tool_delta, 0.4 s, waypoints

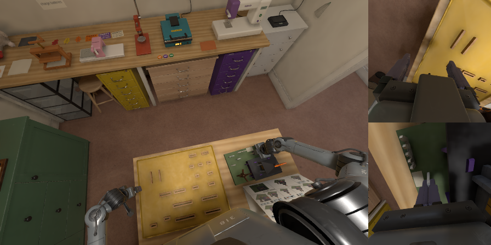R 505 981 150, 0 100 0, 26 0 -96, 5. L -308 893 -98, 0 100 0, 89 0 45, 93. Base. Head -23 69. Camera 1050, 0 93 36, 100 0 0

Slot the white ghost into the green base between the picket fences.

R500500508500500500495 L500500500 B500500500
